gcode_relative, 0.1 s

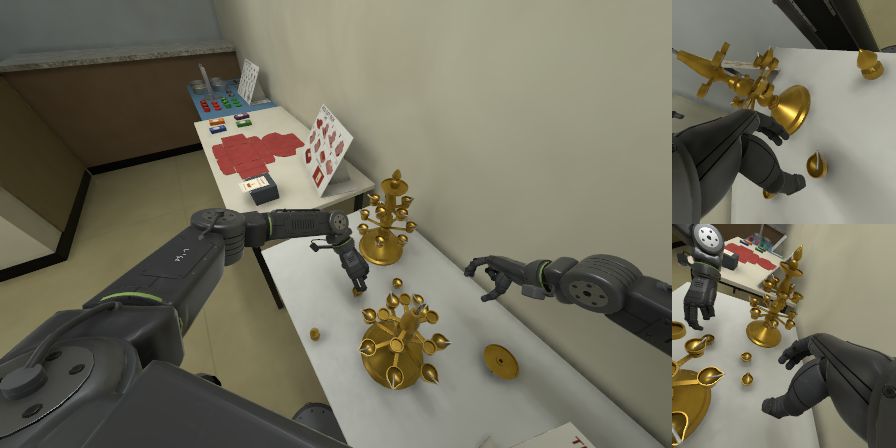R 482 -204 972, -11 23 -97, 91 42 0, 50, tips 13 8 105, 20 70 105, 5 70 105, -9 34 56, -18 33 50. L 490 83 821, 13 -17 -98, 71 71 -3, 50, tips 12 -8 104, 20 -70 105, 5 -71 105, -9 -34 56, -18 -33 50. Base. Camera 131 25 1442, 66 22 -72, 32 -95 0

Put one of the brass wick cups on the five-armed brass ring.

T1 G91 G1 X0.0 Y0.0 Z0.0 A0.0 B0.0 C0.0 S50.0
T2 G91 G1 X1.7 Y-1.7 Z-4.9 A-0.2 B-0.6 C-2.1 S50.5
